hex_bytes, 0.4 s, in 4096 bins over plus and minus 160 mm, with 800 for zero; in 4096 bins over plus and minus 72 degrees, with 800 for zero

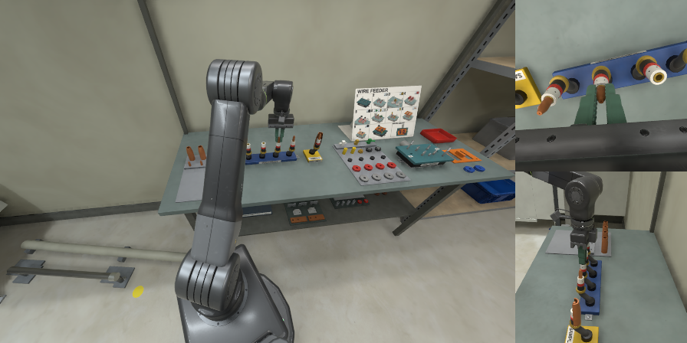R 103 476 703, 0 100 0, -100 0 2, 11. Base. Camera 620, 0 70 71, 100 0 0

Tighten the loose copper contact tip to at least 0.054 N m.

7FC7F97FF80080475AC46800800800
